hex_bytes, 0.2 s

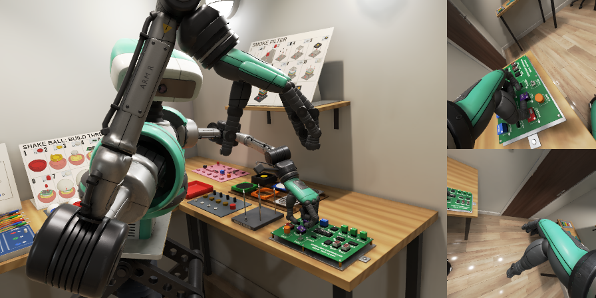R 54 101 471, 0 100 -1, 100 0 6, 96, tips 15 -12 123, 21 106 124, 4 106 125, -13 107 122, -28 104 102. L 186 445 897, -7 99 -10, -63 4 77, 14, tips 17 -27 108, 17 -68 108, 7 -43 73, -10 -40 65, -21 -39 59. Base. Camera 486, -2 21 98, 100 9 0

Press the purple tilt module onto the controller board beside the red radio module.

80080080080080080000080080080080080080080080080080080080080080080080E7FB7F97FC83F81CD648038027ED80080080080080280C800800800800800800800800800
